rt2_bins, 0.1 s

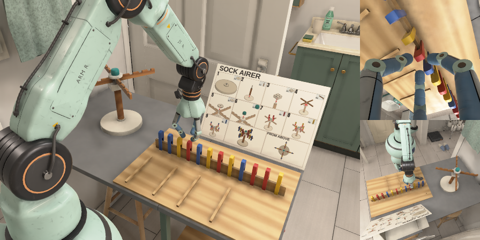R 414 -279 941, 0 1 -100, 11 -99 -1, 27, tips 0 -21 147, 18 11 147, -18 10 147. Base. Camera -402 -338 1540, 83 10 -55, 12 -99 0

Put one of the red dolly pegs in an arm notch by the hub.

0 128 128 125 128 128 128 206 128 128 128 128 128 128 128 128 128 128 128 128
